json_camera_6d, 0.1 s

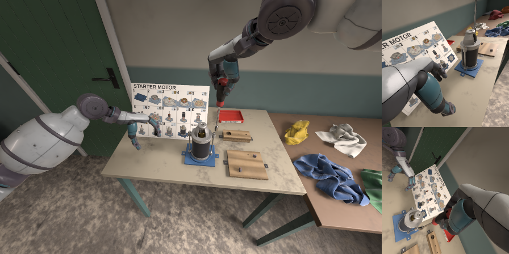R 104 -132 470, 12 62 77, -58 -59 56, 11, tips 22 37 152, 23 82 155, 9 55 79. L -197 56 647, 23 83 50, -66 52 -55, 84, tips 22 -6 153, 33 -110 155, 9 -110 154. Base. Camera 610, 0 -73 -68
{"right": {"position": [0.104, -0.132, 0.470], "rotation": [-0.806, 0.515, -0.291, -0.580, -0.590, 0.562], "gripper": 0.011, "thumb": [0.022, 0.037, 0.152], "index": [0.023, 0.082, 0.155], "middle": [0.009, 0.055, 0.079]}, "left": {"position": [-0.197, 0.056, 0.647], "rotation": [0.718, 0.202, -0.666, -0.656, 0.516, -0.551], "gripper": 0.084, "thumb": [0.022, -0.006, 0.153], "index": [0.033, -0.110, 0.155], "middle": [0.009, -0.110, 0.154]}, "base": [0.000, 0.000, 0.000]}

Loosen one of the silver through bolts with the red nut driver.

{"right": {"position": [0.104, -0.133, 0.472], "rotation": [-0.955, 0.294, -0.044, -0.246, -0.700, 0.670], "gripper": 0.000, "thumb": [0.026, 0.077, 0.135], "index": [0.031, 0.041, 0.136], "middle": [0.009, 0.055, 0.079]}, "left": {"position": [-0.197, 0.056, 0.647], "rotation": [0.718, 0.202, -0.666, -0.656, 0.516, -0.551], "gripper": 0.085, "thumb": [0.022, -0.005, 0.153], "index": [0.034, -0.110, 0.155], "middle": [0.009, -0.111, 0.154]}, "base": [0.000, 0.000, 0.000]}
